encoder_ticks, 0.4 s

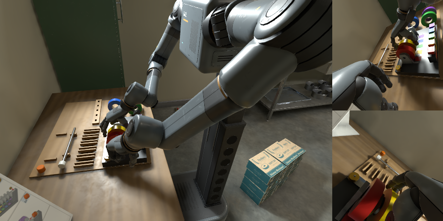R joints 22 20 -71 98 -10 -81 82, 453 28 101, 0 -3 -100, 100 -7 0, 88, tips 17 -6 123, 28 98 124, 6 99 125, -13 42 57. L joints 73 97 -126 124 17 0 49, 418 280 182, 0 0 -100, -66 75 0, 32, tips 17 -22 123, 26 -71 125, 6 -72 125, -13 -41 67. Torso joints 875. Base. Camera 394 718 673, -20 -80 -56, -97 23 2
2300,2273,1244,3160,1933,1129,2984,88,17,-6,123,28,98,124,6,99,125,-13,42,57,2876,3151,619,3454,2243,2052,2603,32,17,-22,123,26,-71,125,6,-72,125,-13,-41,67,875,0,0,2048

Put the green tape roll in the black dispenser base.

2245,2399,1278,3338,1940,1098,2954,96,17,-13,122,29,106,123,6,107,125,-13,40,63,2885,3152,611,3457,2243,2050,2604,33,17,-22,123,26,-71,125,6,-71,125,-13,-41,67,874,0,0,2048
